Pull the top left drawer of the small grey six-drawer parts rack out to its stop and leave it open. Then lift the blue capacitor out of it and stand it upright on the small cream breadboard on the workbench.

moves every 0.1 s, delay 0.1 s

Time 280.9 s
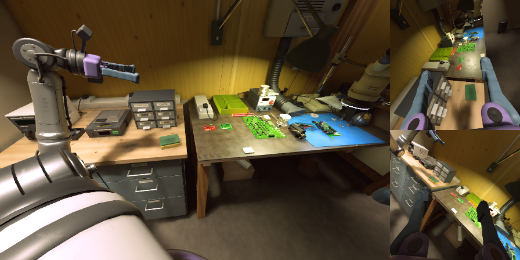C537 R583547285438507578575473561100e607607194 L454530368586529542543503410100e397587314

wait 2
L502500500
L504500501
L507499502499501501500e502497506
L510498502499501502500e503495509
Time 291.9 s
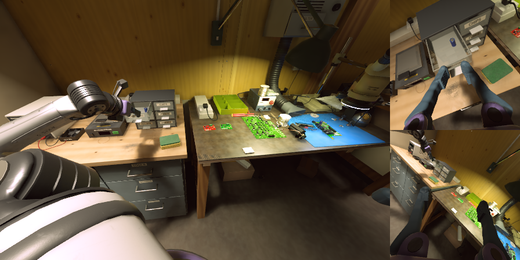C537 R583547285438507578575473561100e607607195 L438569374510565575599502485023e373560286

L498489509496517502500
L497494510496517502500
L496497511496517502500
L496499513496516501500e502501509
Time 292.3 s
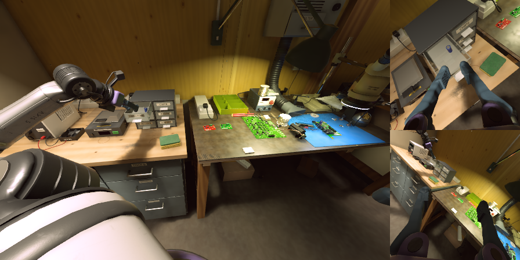C537 R583547285438507578575473561100e607607195 L436566378526570566591503460023e373559287

L495501515496516501500
L494502516497517502500
L494502516497517502500
L494502516496516502500
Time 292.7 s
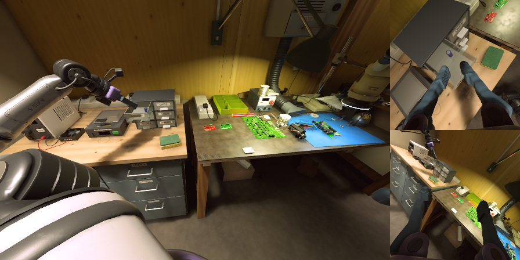C537 R583547285438507578575473561100e607607195 L434566385540574553578502438023e374558293

L494502515496515502500
L494502514497515502500
L495501511498512502500
L497501508498508501500
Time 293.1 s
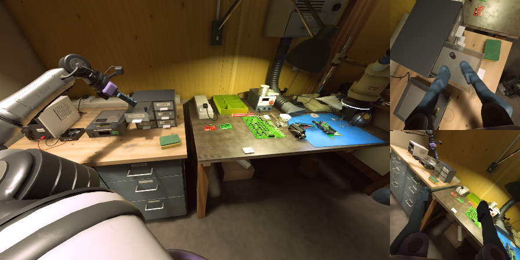C537 R583547285438507578575473561100e606607194 L431567391549578540563500422023e376555301

L498501505499505501500
hold
hold
hold
L503504503
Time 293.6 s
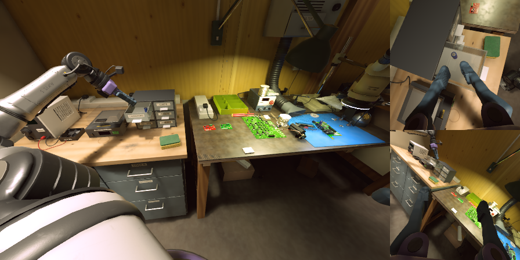C537 R583547285438507578575473561100e607607195 L431567392550579537559500420023e376554303

L506510506e502503504
L509514508
L511516509
L511517508
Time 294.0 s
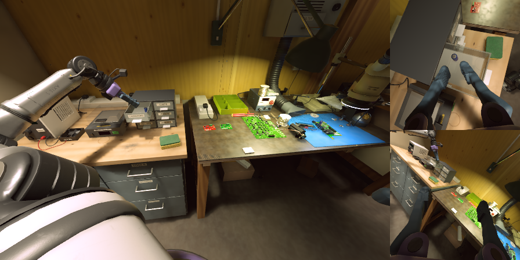C537 R583547285438507578575473561100e607607195 L434572395550579537559500420023e377554305

L510516507
L508513506
L506510505
L504507504
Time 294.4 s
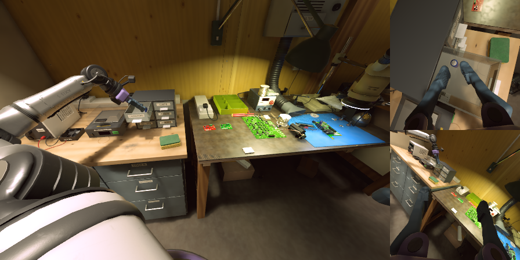C537 R583547285438507578575473561100e607607195 L438578398549579537559500420023e378552307

L504506503
L503504502
hold
hold
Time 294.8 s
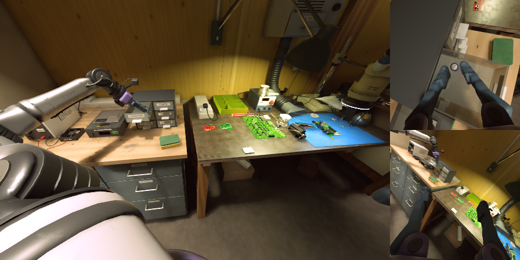C537 R583547285438507578575473561100e607607195 L440581399549579537560500420023e378552308

L500500499500500500488
hold
hold
hold
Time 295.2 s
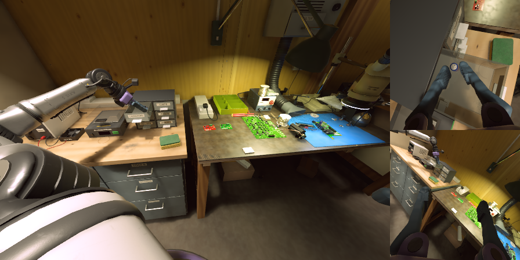C537 R583547285438507578575473561100e607607195 L440581399549579537560500420014e378552308

hold
hold
L495493497500500500496
L491486494
L488480491
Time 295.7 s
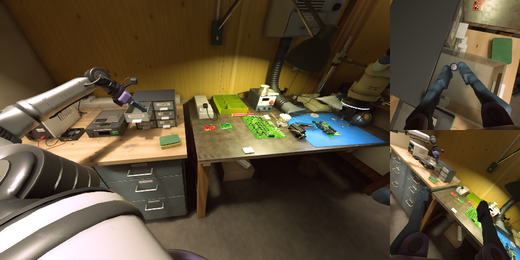C537 R583547285438507578575473561100e607607195 L438578398549579537560500420014e378552306

L487478490
L487477489e499505496
L490478488
L503481487
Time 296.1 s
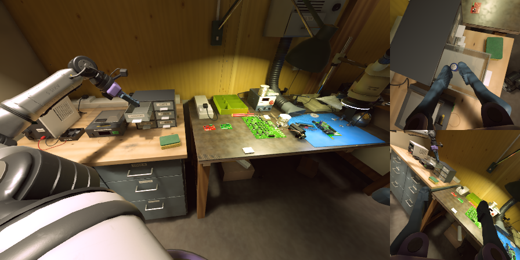C537 R583547285438507578575473561100e607607195 L432568393549579537560500420014e377554303

L519485485
L535491485
L546497486e505496512
L551500486
